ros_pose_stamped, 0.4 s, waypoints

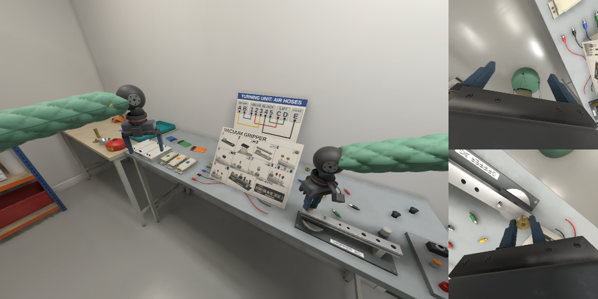R 480 -404 102, 0 0 -100, -9 100 0, 27. L 743 217 259, 0 0 -100, 0 -100 0, 110. Base. Camera 150 -16 572, 86 -14 -50, -16 -99 0
right_pose: {position: {x: 0.4802, y: -0.4040, z: 0.1024}, orientation: {x: 0.044, y: -0.999, z: 0.000, w: 0.002}}
right_gripper: {position: 0.0269}
left_pose: {position: {x: 0.7426, y: 0.2174, z: 0.2592}, orientation: {x: -1.000, y: 0.000, z: 0.001, w: 0.001}}
left_gripper: {position: 0.1100}
base: {forward: 0.0000, left: 0.0000, turn_left: 0.000}

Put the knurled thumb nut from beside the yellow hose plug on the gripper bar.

right_pose: {position: {x: 0.4811, y: -0.4045, z: 0.0962}, orientation: {x: 0.044, y: -0.999, z: 0.000, w: 0.002}}
right_gripper: {position: 0.0002}
